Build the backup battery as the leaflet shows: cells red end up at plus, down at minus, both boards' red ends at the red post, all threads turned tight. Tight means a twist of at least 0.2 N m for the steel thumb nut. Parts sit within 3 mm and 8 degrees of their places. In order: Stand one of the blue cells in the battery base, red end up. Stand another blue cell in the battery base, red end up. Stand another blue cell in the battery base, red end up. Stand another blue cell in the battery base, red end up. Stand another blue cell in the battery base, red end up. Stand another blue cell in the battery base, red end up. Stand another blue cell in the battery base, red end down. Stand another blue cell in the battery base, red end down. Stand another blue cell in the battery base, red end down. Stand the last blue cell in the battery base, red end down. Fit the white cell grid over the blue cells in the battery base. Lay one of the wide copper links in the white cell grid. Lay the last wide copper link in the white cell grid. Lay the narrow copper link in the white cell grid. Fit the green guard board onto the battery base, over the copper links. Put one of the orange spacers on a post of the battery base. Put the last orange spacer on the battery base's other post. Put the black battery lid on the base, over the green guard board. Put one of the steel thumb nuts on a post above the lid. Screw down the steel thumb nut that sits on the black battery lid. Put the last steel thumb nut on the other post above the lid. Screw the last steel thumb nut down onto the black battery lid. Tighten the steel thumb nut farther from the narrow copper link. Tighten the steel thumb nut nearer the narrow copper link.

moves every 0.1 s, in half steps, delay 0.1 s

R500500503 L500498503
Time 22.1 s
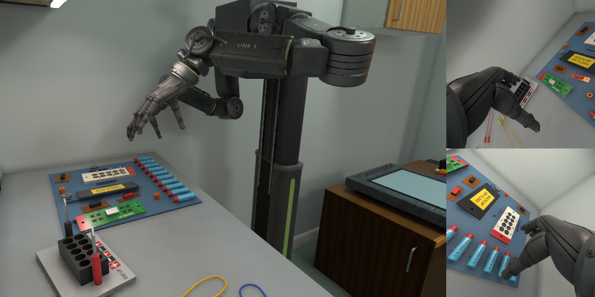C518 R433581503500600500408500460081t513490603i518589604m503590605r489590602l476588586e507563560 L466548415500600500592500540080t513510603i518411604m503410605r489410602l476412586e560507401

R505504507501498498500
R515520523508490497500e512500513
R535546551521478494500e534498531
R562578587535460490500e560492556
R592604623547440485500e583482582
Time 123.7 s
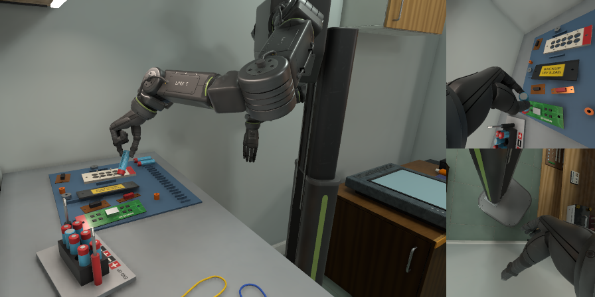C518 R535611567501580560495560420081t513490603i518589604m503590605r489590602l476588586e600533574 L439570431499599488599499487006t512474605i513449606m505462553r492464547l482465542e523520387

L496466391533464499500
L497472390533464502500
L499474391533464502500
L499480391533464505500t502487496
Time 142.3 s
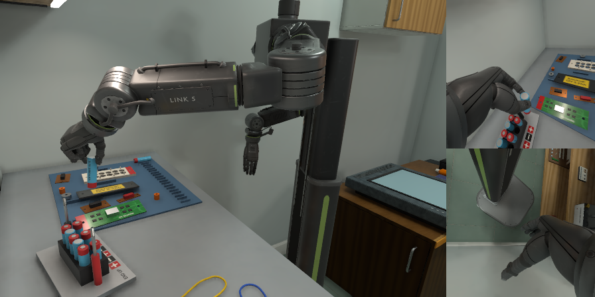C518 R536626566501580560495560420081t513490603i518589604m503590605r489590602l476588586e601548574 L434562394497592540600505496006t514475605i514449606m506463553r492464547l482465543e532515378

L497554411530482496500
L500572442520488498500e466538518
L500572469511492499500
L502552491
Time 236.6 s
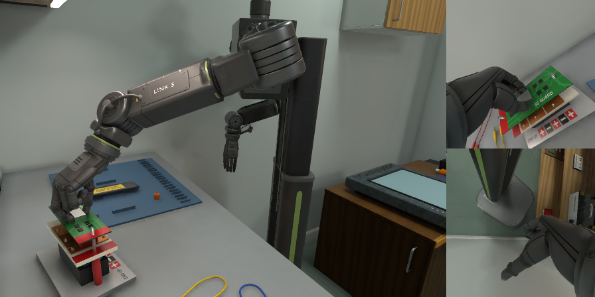C518 R515626573501580560495560420081t513490603i518589604m503590605r489590602l476588586e579548580 L435580372500600500572500569017t513477606i520447606m505447606r491466555l482468550e522507382

Lt501483494i499506497m500506496r500500497l501500498
L500498503500498500500t501483495i499507498m500507497
Ll501500498
L500498503r500500498l500500498
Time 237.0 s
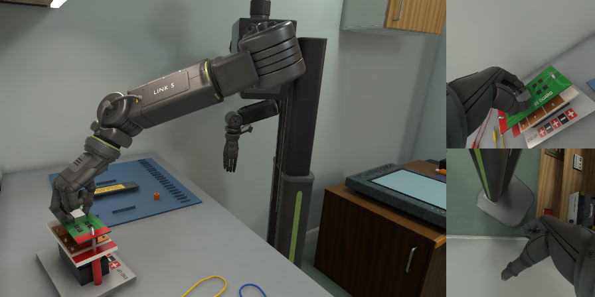C518 R515626573501580560495560420081t513490603i518589604m503590605r489590602l476588586e579548580 L435580372500600500572500570015t513474604i520446605m505446605r492466553l483467548e522507382

L500500503500498500500r500500498
L500502503
L500502503r500500498l500499498
L500504503
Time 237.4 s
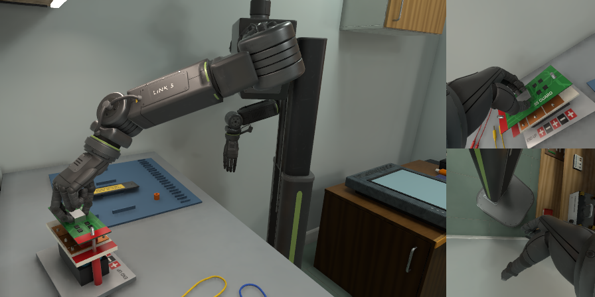C518 R515626573501580560495560420081t513490603i518589604m503590605r489590602l476588586e579548580 L435581372500600500571500571015t513474604i520446605m505446605r492466551l482467546e521507382

hold
Lt502485495r500499498l500499498
hold
hold
L502502501
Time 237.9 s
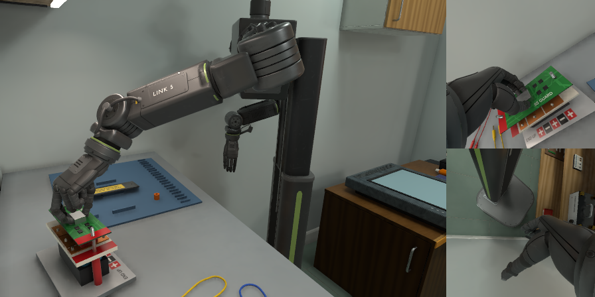C518 R515626573501580560495560420081t513490603i518589604m503590605r489590602l476588586e579548580 L435581372500600500571500571015t513474604i520446605m505446605r492465548l482466543e521508382

L502504501i499508497r500499499l500499500
L502506501500500503500
L500506503
L500504503
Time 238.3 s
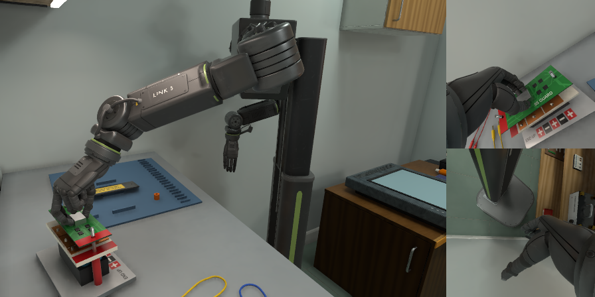C518 R515626573501580560495560420081t513490603i518589604m503590605r489590602l476588586e579548580 L435582372499600500571500571015t513474604i520446605m505446605r492465547l482465543e521508382

L500502503
hold
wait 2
L500506503
L500512503
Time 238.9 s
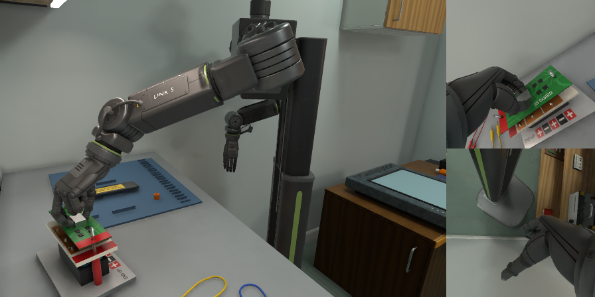C518 R515626573501580560495560420081t513490603i518589604m503590605r489590602l476588586e579548580 L435583372499600500571501571015t513474604i520447605m505446605r492465547l482465543e521508382

L500512503
hold
hold
hold
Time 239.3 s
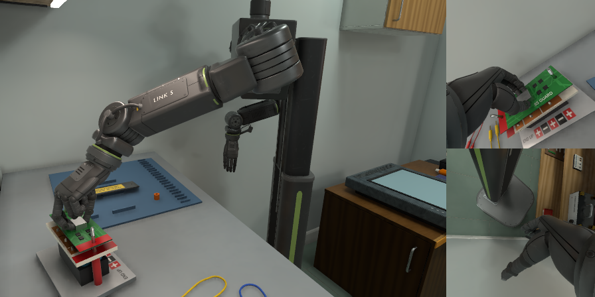C518 R515626573501580560495560420081t513490603i518589604m503590605r489590602l476588586e579548580 L435585372499600500571501571015t513474604i520447605m505446605r492465547l482465543e521509382

L499500502t501488496i499506498m500506498r500499500
L499502502t500496499i500502499m500502499r500499500
Lt500501500i500499500m500499500r500501500
Lt500501500i500498500r500501500
Lt500502500i500498500m500498500
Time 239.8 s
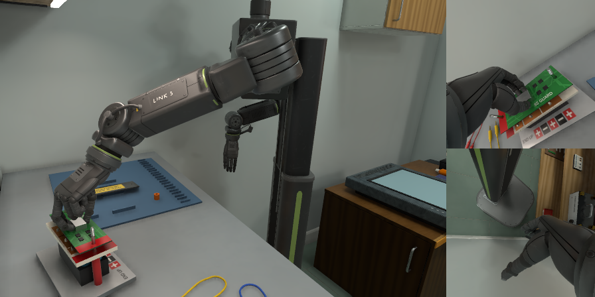C518 R515626573501580560495560420081t513490603i518589604m503590605r489590602l476588586e579548580 L435585372499600500571501571017t513476604i520445605m505445605r492465547l482465543e520509382

L500496503t500502500i500498500m500497500
L499476504500502500500t501503500i500498500m500497500
L495450512500504500500t501503500i500499500
L480436536500512500500t500503500r500500501l500501502
L461436564500520500500t500501500i500499500r500501503
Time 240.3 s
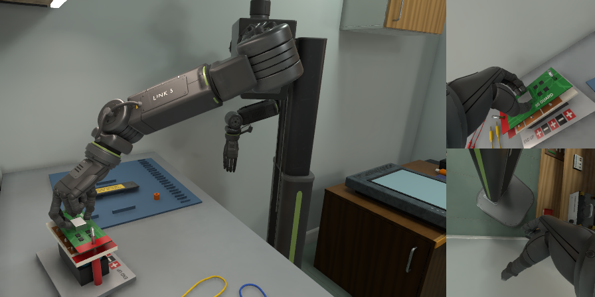C518 R515626572501580560495560420081t513490603i518589604m503590605r489590602l476588586e579548580 L434582372499600501571501570023t513478604i520443605m505442605r492465547l482465543e521508382

L442456592500530500500l501502505
L429478610500536500500r500501506l500501502
L423496621500540500500l501502503e433534514
L420508624498540499500l501501502e422538520
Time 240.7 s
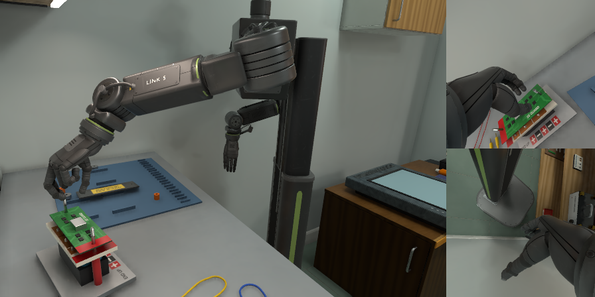C518 R515626573501580560495560420081t513490603i518589604m503590605r489590602l476588586e579548580 L427574384499600501580501560025t513479604i520442605m505442605r492466551l482467547e517509382

L422516625498540499500r500500502l501501502e417540526
L422524625500540500500e415542532
L423530624500540500500l500500501
L424536622499540502500
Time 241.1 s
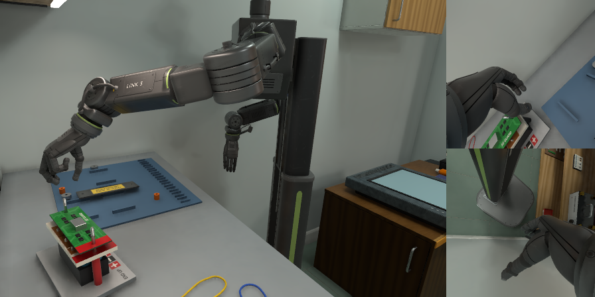C518 R515626573501580560495560420081t513490603i518589604m503590605r489590602l476588586e579548580 L414576404500600500591500540025t513479604i520442605m505442605r492466555l483468549e504516386

L424538622499540502500
L424542622499540502500
L426544621500540500500
L427546619500540500500
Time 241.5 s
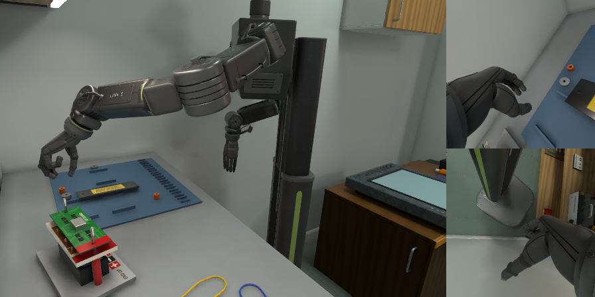C518 R515626573501580560495560420081t513490603i518589604m503590605r489590602l476588586e579548580 L401583423500600500598500519025t513479604i520442605m505442605r492466555l482468549e490523394

L430548616500538503500
L435552610500536503500e428532581
L449556588500528503500e443528572
L464554561500520503500e458524559
